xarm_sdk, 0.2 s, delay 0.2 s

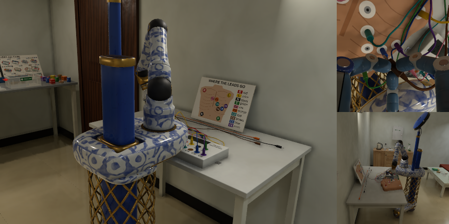R 293 265 140, 5 -44 -90, 7 -90 44, 10, tips 0 -12 131, 12 7 132, -12 6 132. Base. Camera -813 -894 614, 69 66 -28, 70 -72 3
arm.set_servo_cartesian([292.9, 264.6, 139.7, 153.9, -0.8, 4.7])
arm.set_gripper_position(61)
arm.move_thumb(0.0, -11.7, 131.2)
arm.move_index(12.4, 6.6, 132.0)
arm.move_middle(-12.0, 6.3, 131.9)
base.move(0.0, 0.0, 0.0)

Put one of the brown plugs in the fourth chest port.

arm.set_servo_cartesian([254.2, 266.2, 88.2, 143.9, -0.7, 7.2])
arm.set_gripper_position(0)
arm.move_thumb(0.0, -11.7, 131.5)
arm.move_index(6.2, 5.0, 128.7)
arm.move_middle(-6.0, 5.3, 128.9)
base.move(0.0, -0.1, 0.0)
